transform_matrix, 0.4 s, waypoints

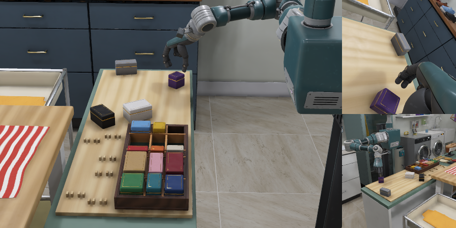R 417 -445 892, 0 0 -100, 78 -63 0, 56, tips 14 11 124, 23 82 125, 6 82 125, -10 40 66, -21 39 59. Base. Camera 411 1326 1647, 1 -88 -47, -100 -2 1
matrix: 0.627 0.779 0.002 0.417 0.779 -0.627 0.001 -0.445 0.002 0.001 -1.000 0.892; gripper: 0.056; thumb: 0.014 0.011 0.124; index: 0.023 0.082 0.125; middle: 0.006 0.082 0.125; ring: -0.010 0.040 0.066; little: -0.021 0.039 0.059
base: 0.000 0.000 0.000

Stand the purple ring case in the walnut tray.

matrix: 0.639 0.769 -0.001 0.417 0.769 -0.639 -0.007 -0.447 -0.006 0.004 -1.000 0.885; ring: -0.010 0.040 0.065
